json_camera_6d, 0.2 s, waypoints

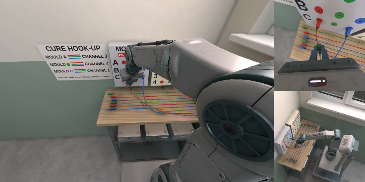R -42 -48 589, -17 42 89, 92 -26 30, 13. Base. Camera 539, 0 -76 -65
{"arm": {"position": [-0.042, -0.048, 0.589], "rotation": [-0.358, -0.871, 0.337, 0.918, -0.260, 0.300], "gripper": 0.013}, "base": [0.000, 0.000, 0.000]}

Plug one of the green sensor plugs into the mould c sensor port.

{"arm": {"position": [-0.026, -0.067, 0.612], "rotation": [-0.135, -0.933, 0.334, 0.988, -0.100, 0.118], "gripper": 0.000}, "base": [0.000, 0.000, 0.000]}
